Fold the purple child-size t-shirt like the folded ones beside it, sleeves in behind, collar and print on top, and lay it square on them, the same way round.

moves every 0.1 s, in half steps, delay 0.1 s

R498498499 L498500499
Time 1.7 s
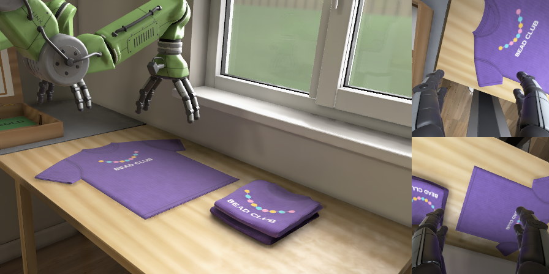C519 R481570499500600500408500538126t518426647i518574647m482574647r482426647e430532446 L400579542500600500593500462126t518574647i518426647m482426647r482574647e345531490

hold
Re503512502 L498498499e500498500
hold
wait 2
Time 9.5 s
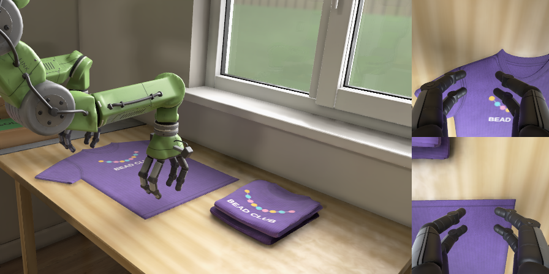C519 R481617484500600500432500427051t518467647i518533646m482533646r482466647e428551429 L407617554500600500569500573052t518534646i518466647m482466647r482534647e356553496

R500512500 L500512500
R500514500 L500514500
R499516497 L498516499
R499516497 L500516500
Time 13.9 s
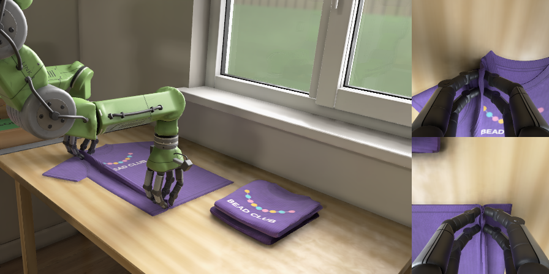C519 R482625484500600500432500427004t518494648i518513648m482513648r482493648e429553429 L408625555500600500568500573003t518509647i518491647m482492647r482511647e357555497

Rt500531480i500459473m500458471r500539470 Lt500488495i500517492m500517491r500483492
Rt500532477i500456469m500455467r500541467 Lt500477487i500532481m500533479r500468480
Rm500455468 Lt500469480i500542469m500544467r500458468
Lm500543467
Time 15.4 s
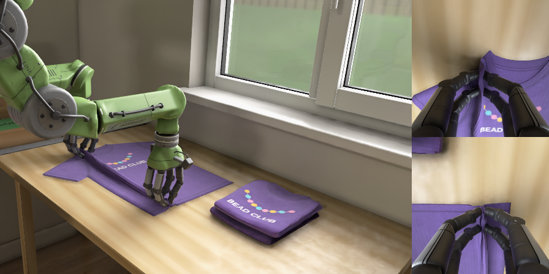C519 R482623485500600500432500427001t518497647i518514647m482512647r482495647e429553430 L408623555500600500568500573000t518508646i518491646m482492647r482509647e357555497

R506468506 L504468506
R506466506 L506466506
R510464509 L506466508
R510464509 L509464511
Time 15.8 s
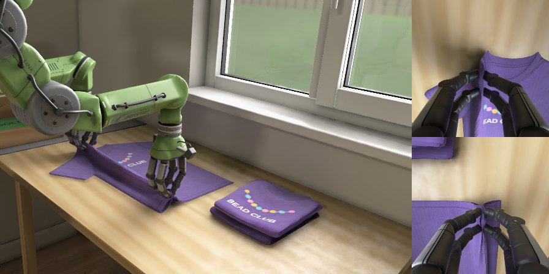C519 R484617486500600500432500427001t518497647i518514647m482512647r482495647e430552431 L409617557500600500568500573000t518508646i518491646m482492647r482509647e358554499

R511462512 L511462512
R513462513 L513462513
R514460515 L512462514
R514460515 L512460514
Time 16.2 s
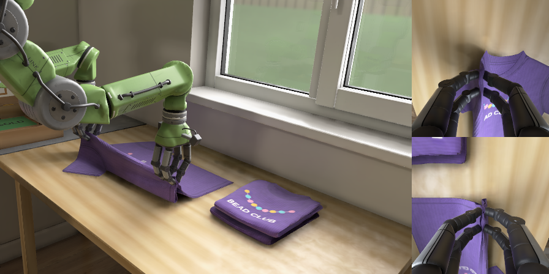C519 R486609489500600500432500427001t518497647i518514647m482512647r482495647e432550433 L412609559500600500568500573000t518508646i518491646m482492647r482509647e360552501

R515460518 L513460517
R517462518 L515462518
R519462519 L519460519
R519462519 L519460521
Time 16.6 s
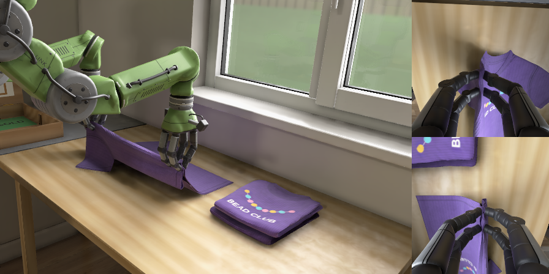C519 R490601493500600500432500427001t518497647i518514647m482512647r482495647e436547437 L415601563500600500568500574000t518508646i518491646m482492647r482509647e364549505

R520462521 L519462521
R520464521 L520464523
R522464524 L520466523
R522466524 L520466523
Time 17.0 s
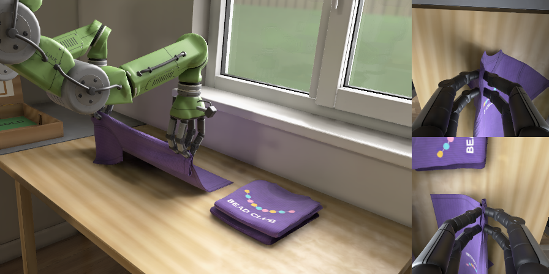C519 R494593498500600500432500427001t518497647i518514647m482512647r482495647e441544442 L420593568500600500568500573000t518508646i518491646m482492647r482509647e369546511

R522468522 L520468521
R520468521 L520470521
R520472521 L520472523
R520474521 L518472523
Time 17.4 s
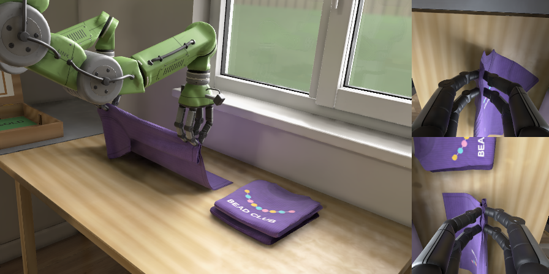C519 R499587503500600500432500427001t518497647i518514647m482512647r482495647e446540448 L424587573500600500568500573000t518508646i518491646m482492647r482509647e373542516

R519476521 L519474521
R517476518 L517478518
R516480516 L515482518
R515484513 L512484514
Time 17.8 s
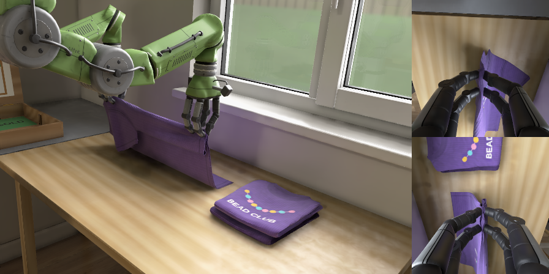C519 R503582507500600500432500427001t518497647i518514647m482512647r482495647e451537452 L428583577500600500568500573000t518508646i518491646m482492647r482509647e378539521

R508490509 L506488508
hold
hold
hold
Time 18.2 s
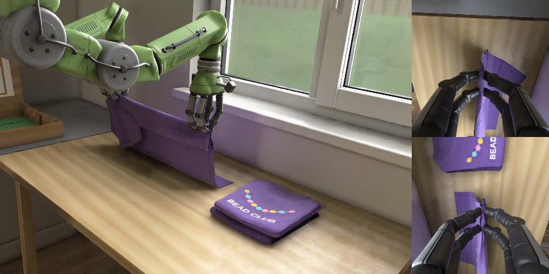C519 R505581509500600500432500427001t518497647i518514647m482512647r482495647e453535455 L430581579500600500568500573000t518508646i518491646m482492647r482509647e380537523

R499498497 L499498497
R499498497
hold
hold
hold
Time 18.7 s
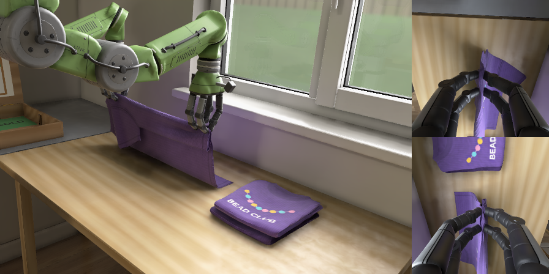C519 R505581509500600500432500427001t518497647i518514647m482512647r482495647e453535454 L430581579500600500568500573000t518508646i518491646m482492647r482509647e380537523

hold
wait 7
R497506495501500498500 L497506497
R494514494503500497500 L494516494503500499500
R492520491 L490520491503500497500
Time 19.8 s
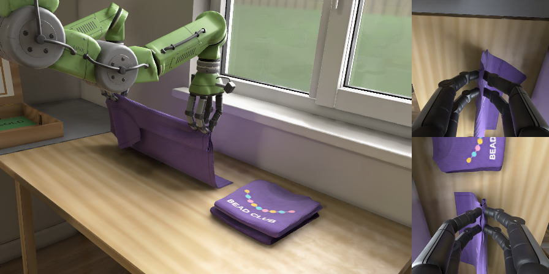C519 R505582508500600500432500427001t518497647i518514647m482512647r482495647e453535454 L430582579500600500568500573000t518508646i518491646m482492647r482509647e380537523

R490518491503500497500 L489518488503500497500
R490518486503500497500 L487516487503500497500
R486516485503500497500 L487516487503500497500
R483514482503500497500 L485516482503500497500
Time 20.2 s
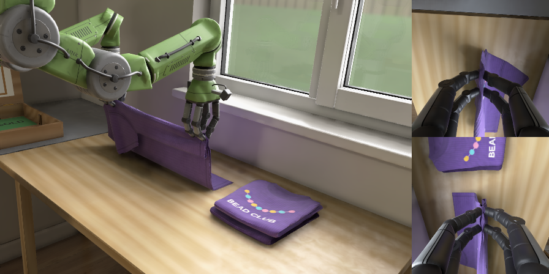C519 R503586507502600503432503427001t518497647i518514647m482512647r482495647e450539451 L428586577502600502568497573000t518508646i518491646m482492647r482509647e377541520

R481512479503500497500 L481514479505500497500
R480512477503500497500 L478512476
R478512476503500497500 L476512476503502497500
R478514476503500497500 L478512476504500495500
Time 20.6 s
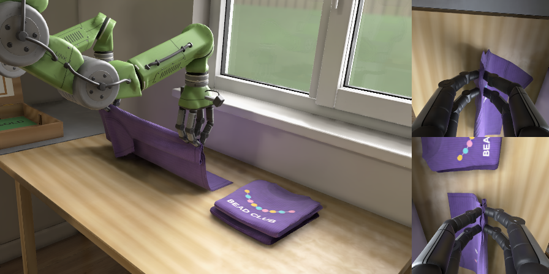C519 R499589503505600505432507427001t518497647i518513647m482512647r482495647e445542446 L424589573504600505568494573000t518508646i518491646m482492647r482509647e372545514

R478516476503500497500 L478516478503500497500
R480518479505500497500 L480518479503500497500
R481520479505500497500 L480520479503500497500
R481524479504500495500 L481522479506500496500
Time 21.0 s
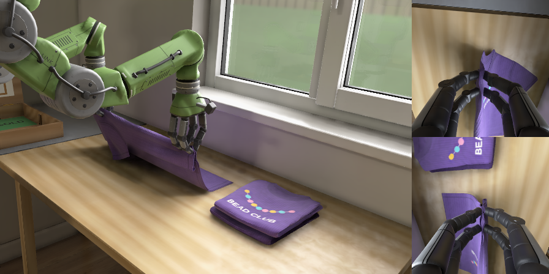C519 R495592498507599508432510427000t518497647i518513647m482512647r482495647e439545440 L420593569507599507568490573000t518508646i518491646m482492647r482509647e367548508

R481524479504500495500 L481524481
R481526479504500495500 L481526479503500497500
R483526480506500496500 L481526479504500495500
R481528479 L481528479506500496500
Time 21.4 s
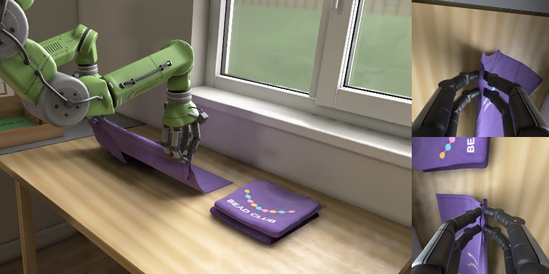C519 R492598494510599510433514428000t518497647i518513647m482512647r482495647e433549434 L416598565510599510567486573000t518508646i518491646m482492647r482509647e361551502

R481528481505500497500 L481528481506500496500
R481528481504500495500 L483528482506500496500
R481528479504500495500 L481528481
R483526480506500496500 L481528479503500497500
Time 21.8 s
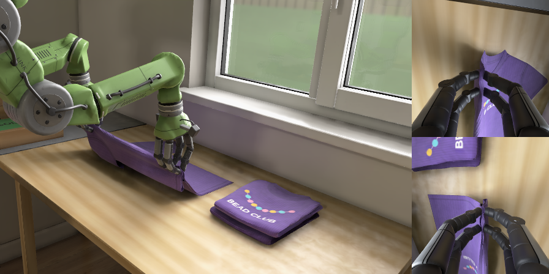C519 R488604491513598513433518428000t518497647i518513647m482512647r482495647e428551428 L413604561513598514567481572000t518508646i518491646m482492647r482509647e355553496

R481528479506500496500 L481526479504500495500
R481526479504500495500 L481528479506500496500
R481526479504500495500 L481526481506500496500
R481528479505500497500 L481526479504500495500
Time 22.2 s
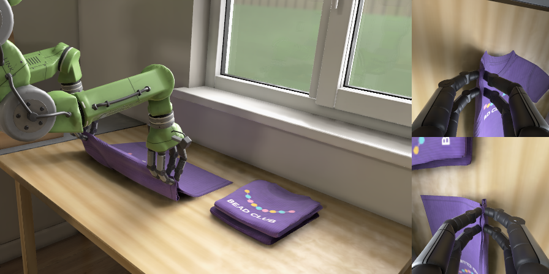C519 R485610487516597516434522429000t518497647i518513647m482512647r482495647e422552422 L409610557515597516566478571000t518508646i518491646m482492647r482509647e350554490

R483528482505500497500 L483526482504500495500
R483526482504500495500 L483526482505500497500
R483524482504500495500 L483524482505500497500
R483522482505500497500 L483522482505500497500
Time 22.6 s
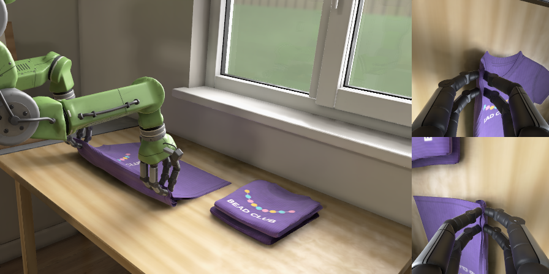C519 R481615483518596519434526429000t518497647i518513647m482512647r482495647e417552417 L406615554518597519566474571000t518508646i518491646m482493647r482509647e345554484

R483520480505500497500 L483520482504500495500
R485516482504500495500 L483518482504500495500
R483516482 L483516480503500497500
R483512482503500497500 L483514480503500497500
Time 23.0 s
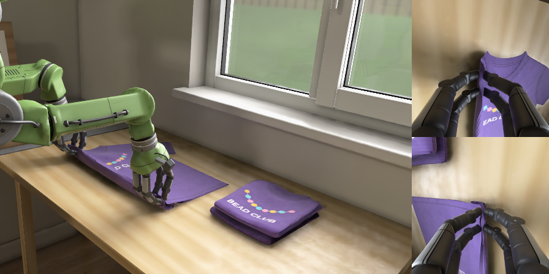C519 R478619480520595522435530430000t518497647i518513647m482512647r482495647e412552412 L402620550520595522565470570000t518508646i518491646m482493647r482509647e341553478

R483512480505500497500 L483512482503500497500
R485510482 L482510484503500497500
R485510482503500497500 L482508484503500497500
R485508482 L485508482
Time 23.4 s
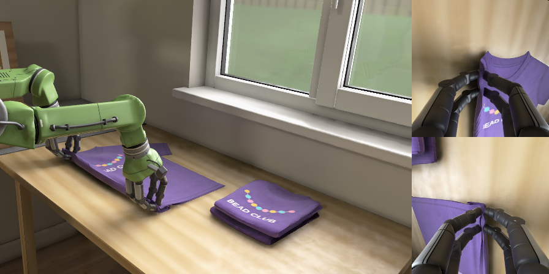C519 R474622476522595524436532431000t518497647i518513647m482512647r482495647e407550408 L399622546522595524564467569000t518508646i518491646m482493647r482509647e337552473

R486506485503502497500 L486506485503500499500
L492502491503500499500
R497502497
L500500500
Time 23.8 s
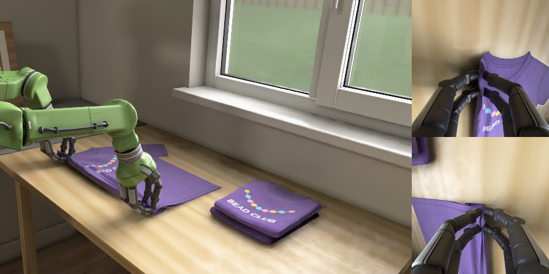C519 R472623474524594525436535432000t518497647i518513647m482512647r482495647e404549405 L397623544523594525564466569000t518508646i518491646m482493647r482509647e334550470

hold
hold
hold
R500502500 L499500502
L501502503
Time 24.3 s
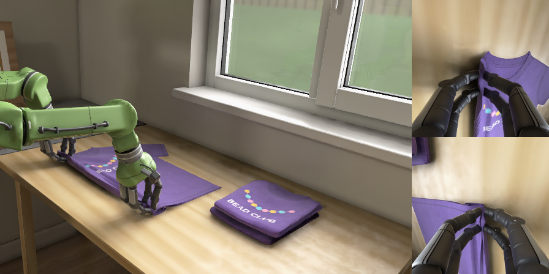C519 R472623474524594525436535432000t518497647i518513647m482512647r482495647e404549405 L397623544523594525564466569000t518508646i518491646m482493647r482509647e334550470

hold
R502500501
hold
hold
hold
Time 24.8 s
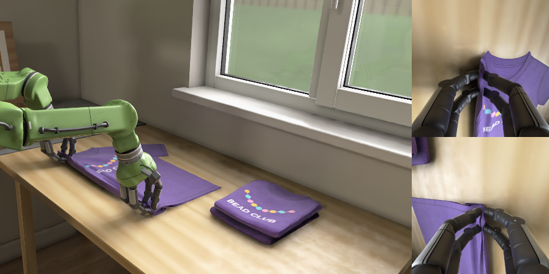C519 R472623474524594525436535432000t518497647i518513647m482512647r482495647e404549405 L397623544523594525564466569000t518508646i518491646m482493647r482509647e334550470

R497500497497500501500t500527481i500460474m500460473r500537472 L497498497497500501500t500474483i500537474m500538473r500463474
R496500494497500503500t500509492i500479488m500479488r500516488 L495498496497500503500t500490493i500518489m500518488r500482488
R494500494496500505500t500486499i500503498m500504498r500490498 L494500494497500503500t500511499i500492499m500492498r500507498
R494500494496500505500t500479500i500514500m500515500r500480500 L494500494497500503500t500517501i500482501m500481500r500516500
R494500494495498503500t500478501i500517502m500518501r500478501 L494498494496500505500t500519502i500479502m500479502r500519502
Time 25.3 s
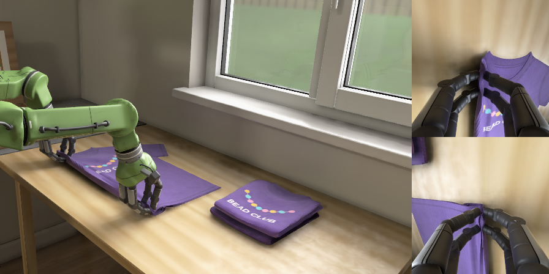C519 R471623473522595524435532431003t518493646i518511645m482511646r482492645e404549405 L396623543522595524564468569002t518510645i518492645m482492645r482510645e334550470

R494498494495498503500t500488500i500512501m500513501r500485501 L494498494494500504500t500510501i500486502m500485502r500514502
R494498494497500503500t500497500i500504500m500504500r500495500 L496500494t500503500i500495500m500495500r500505500
R496498494497500503500 L496500494497500503500t500499500
R496500494496500505500t500501500r500501500 L494498492496500505500i500501500m500501500r500499500
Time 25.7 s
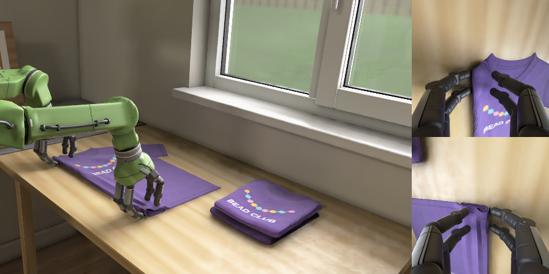C519 R470623471519596521435528430038t518473646i518526646m482527647r482473646e404549405 L395623542519596521565472570038t518527647i518473647m482473647r482527647e335550470

R496500494494500504500r500501500 L494498492494500504500
R494498494 L494500494495500503500
R494498494497500503500 L494500494497500503500
R494500494496500505500 L494498494496500505500
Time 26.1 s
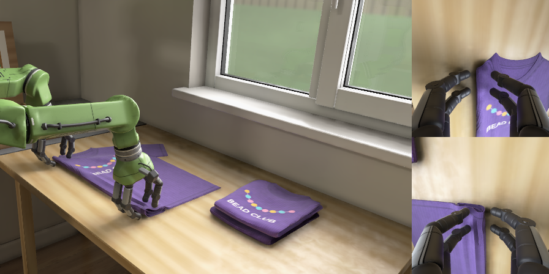C519 R469623470517597518434525429037t518474646i518526646m482527647r482473646e405549406 L393623540517597518566476571036t518526647i518474647m482474647r482526647e335550471

R496500494494500504500 L496498494
L497500497497500501500
hold
hold
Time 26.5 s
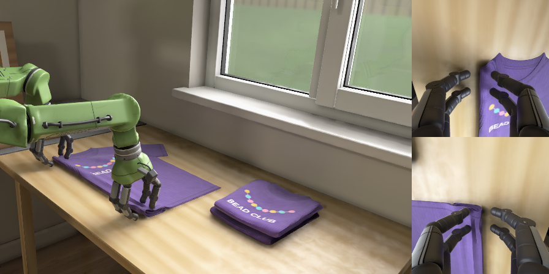C519 R468623469514598515433521428037t518474646i518526646m482527647r482473646e405549406 L392623539515598516566478572036t518526647i518474647m482474647r482526647e335550471

hold
R500490500t500494500i500506500m500506500r500494500 L502490501499500502500t500505500i500495500m500495500r500505500
R500480500499500502500t500492500i500508500m500507500r500493500 L501480503t500508500i500492500m500492500r500508500
R503472503 L504472506497500503500m500493500r500507500
R508472509497500503500 L506472506
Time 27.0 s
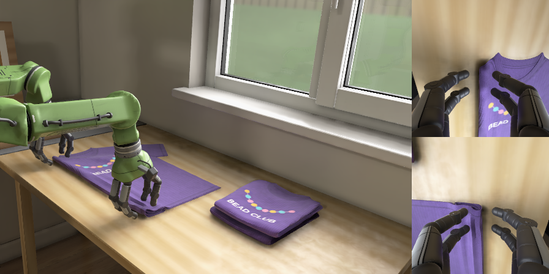C519 R468621469514598515433521428046t518469647i518531646m482531647r482469646e405548406 L393621539514598515567479572044t518530647i518470647m482470647r482530647e335550471

R512470514497500503500r500498500 L513470513497500503500
R515472518497500503500m500501500 L518472516497500503500
R522472524497500503500 L524472524497500503500
R527472528495500503500 L526474529497500503500
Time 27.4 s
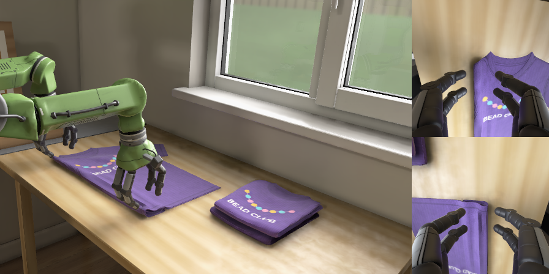C519 R470615471512598514433518428052t518466646i518534646m482533647r482466646e408549409 L395615541512598513567482572052t518534647i518466647m482466647r482534647e338550475

R531474533495500503500 L533474534495500503500
R534478538496500505500 L538476538495500503500
R541482543496500505500 L541482543496500505500
R543486543495500503500 L542486545496500505500
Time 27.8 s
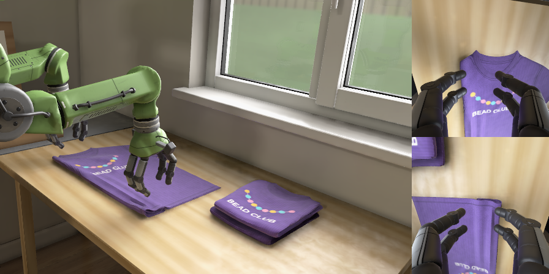C519 R476610478510599511433514428052t518466646i518534646m482534647r482466646e416550417 L401610548510599510567486573052t518534647i518466647m482466647r482534647e345552484

R544490546495500503500 L545490548497500503500
R545494548497500503500 L545494548495500503500
R545498548497500503500 L546498546497500503500
R542502545497500503500 L544502546497500503500
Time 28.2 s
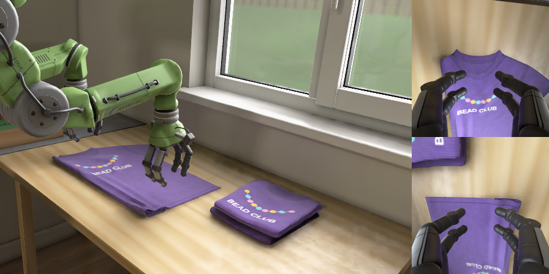C519 R486608488507600507432510427052t518466646i518534646m482534647r482466646e428551428 L411608558507600507568490573052t518534647i518466647m482466647r482534647e356553496

R539508542497500503500 L541508543497500503500
R538512539497500503500 L538512539497500503500
R533516534497500503500 L533516534497500503500
R528518530497500503500 L528518530497500501500
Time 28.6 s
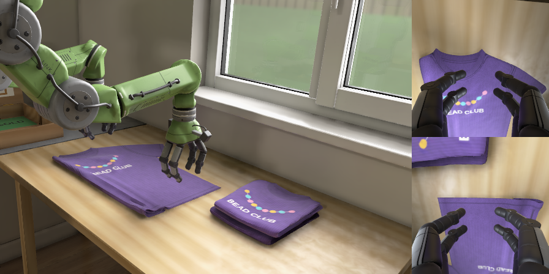C519 R494610497504600504432506427052t518466646i518534646m482534647r482466646e438551439 L420610567504600504568494573052t518534647i518466647m482466647r482534647e366552507

R522522524 L522522524497500501500
R517524518497500501500 L517524518497500501500
R511524512 L513526513497500501500
R508524509499500502500 L510526509499500502500
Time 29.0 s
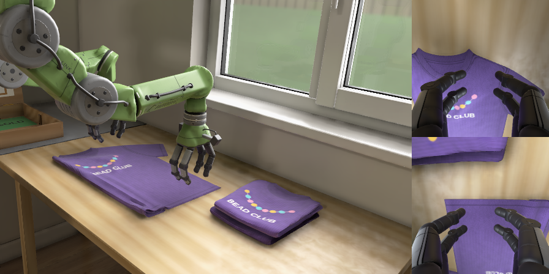C519 R500614502501600502432502427052t518466646i518534646m482534647r482466646e445550446 L425614573502600502568498573052t518534647i518466647m482466647r482534647e372551514

R504524506499500502500 L504524506499500502500
R503522503 L502520501
L500512500
R499502497500500500500 L498504499500500500500
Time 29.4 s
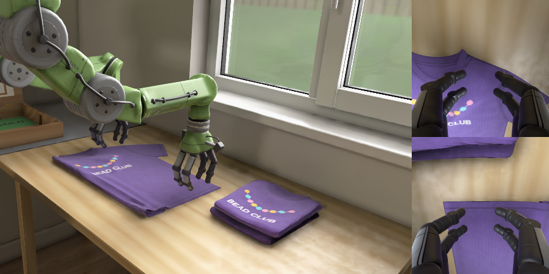C519 R501620504500600500432501427052t518466646i518534646m482534647r482466646e447550448 L427620574500600500568500573052t518534647i518466647m482466647r482534647e375551517

R499498497
L499498497
hold
hold
